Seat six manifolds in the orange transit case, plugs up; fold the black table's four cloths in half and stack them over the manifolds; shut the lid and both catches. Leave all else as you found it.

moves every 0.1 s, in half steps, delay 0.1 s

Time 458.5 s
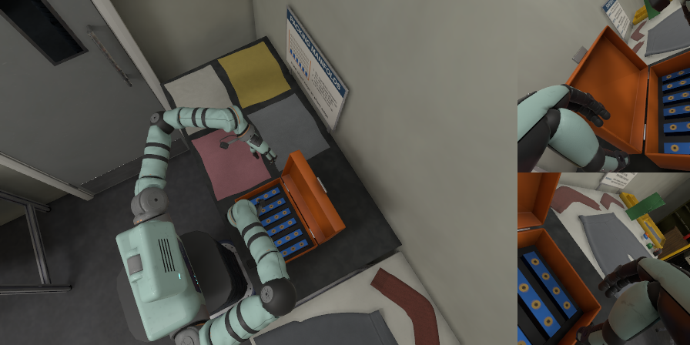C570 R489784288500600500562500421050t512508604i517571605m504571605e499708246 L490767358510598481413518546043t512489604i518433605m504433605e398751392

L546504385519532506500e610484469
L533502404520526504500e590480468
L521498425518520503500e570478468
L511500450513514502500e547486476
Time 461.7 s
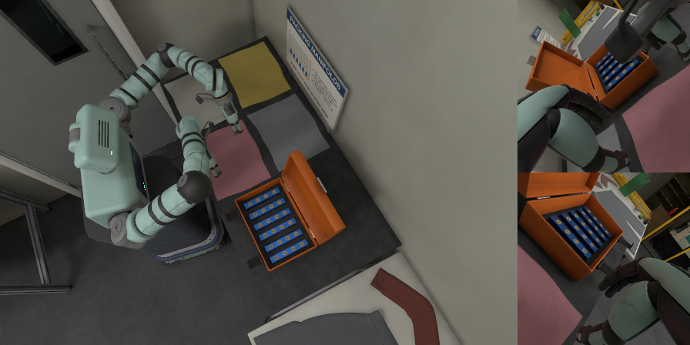C570 R437783363500600500548500412050t512508604i517571605m504571605e439708319 L456770399500600500445500583043t512489604i518433605m504433605e393745466

B493543490
B493536492
B494529493
B496522495
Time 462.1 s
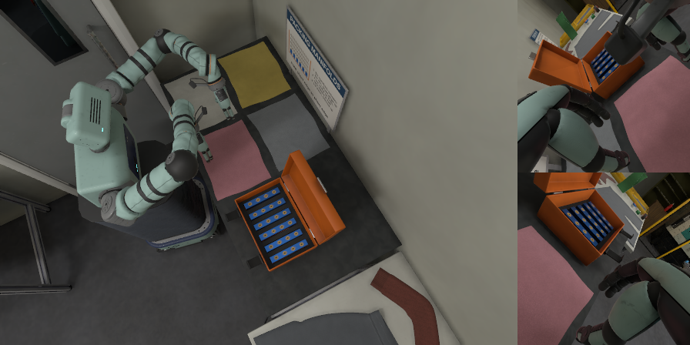C570 R429784378500600500545500411050t512508604i517571605m504571605e430708334 L449770414500600500447500585043t512489604i518433605m504433605e388745482

B498514497
B499506499
hold
hold
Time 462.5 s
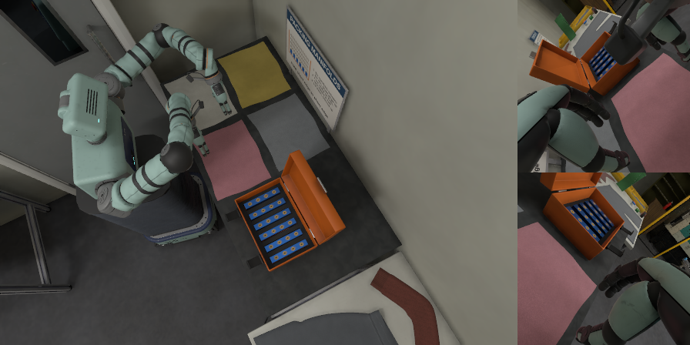C570 R426784383500600500544500410050t512508604i517571605m504571605e427708339 L447770419500600500448500586043t512489604i518433605m504433605e387745487

R497496497
hold
hold
hold
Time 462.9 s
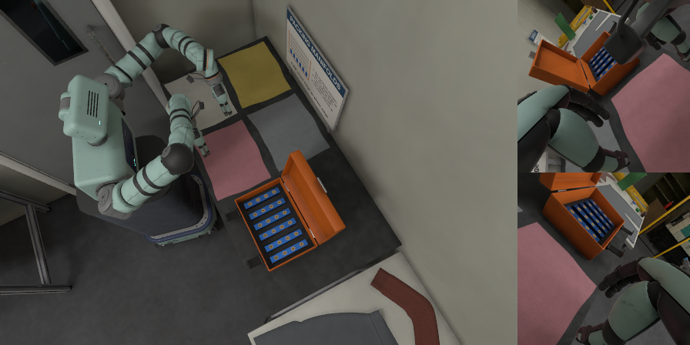C570 R426784383500600500544500410050t512508604i517571605m504571605e426708340 L447770418500600500448500586043t512489604i518433605m504433605e386745488

hold
hold
R499502496 L502504493m500499500
R498508494t500499500i500501500m500501500 L505512490t501502500i500499500
